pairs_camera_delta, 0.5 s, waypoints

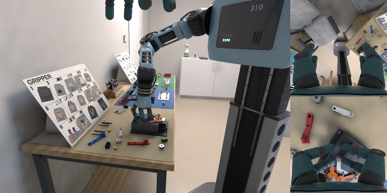R -20 119 745, -10 95 28, -41 -30 86, 12, tips 19 -15 109, 19 14 109, -19 14 109, -19 -14 109. L -17 -141 262, 0 94 33, -50 -29 82, 112, tips 19 66 131, 19 -66 131, -19 -66 131, -19 66 131. Base. Camera 401, 0 -94 -33

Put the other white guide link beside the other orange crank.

R: position x=-16 y=-12 z=-5 rotation rx=+1.6 ry=+4.8 rz=-1.6 grip=+1 thumb thumb_x=+0 thumb_y=+0 thumb_z=+0 index index_x=+0 index_y=+0 index_z=+0 middle middle_x=+0 middle_y=+0 middle_z=+0 ring ring_x=+0 ring_y=+0 ring_z=+0 | L: position x=+0 y=+0 z=+0 rotation rx=+0.0 ry=+0.0 rz=+0.1 | base forward=+0 left=+0 turn_left=+0.0
